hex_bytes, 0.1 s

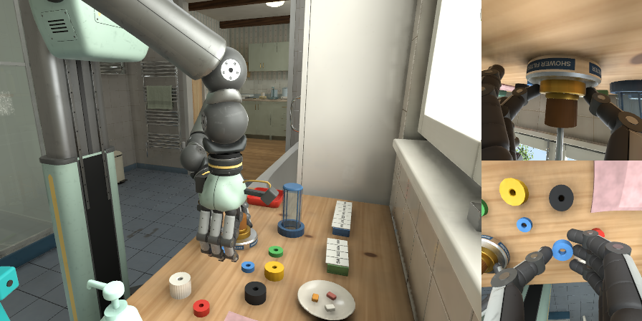R -28 292 484, -1 100 1, -37 0 -93, 25, tips 0 -21 145, 23 16 146, 0 21 148, -23 17 146. L -12 350 667, 53 63 -58, 74 0 67, 52, tips 0 37 144, 23 -78 145, 0 -33 146, -23 -78 145. Base. Camera 385, 0 25 97, 100 0 0

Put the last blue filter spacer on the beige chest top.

8038068F6800800800EC5800800800800800800800800800800800800800800800800800800B40800800800800800800800800800800800800800800800
